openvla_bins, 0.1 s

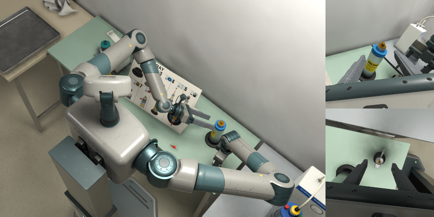R 288 272 1793, -7 51 86, -63 64 -43, 74. L 239 69 1801, 91 32 27, 10 47 -88, 88. Base. Camera 1761, 7 -51 -86

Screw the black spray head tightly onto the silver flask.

128 128 128 128 128 128 148 127 130 132 151 135 134 176 128 128 128
